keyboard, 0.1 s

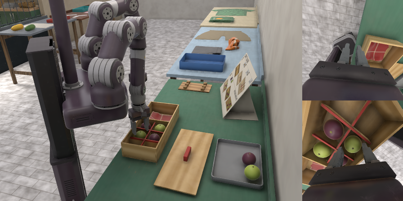R -85 731 1112, 0 100 1, -88 0 -48, 57. L -101 669 1415, -1 100 0, 95 0 -32, 22. Base. Camera 809, -2 46 89, 100 4 0

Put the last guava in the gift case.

R> d3 r19 s2
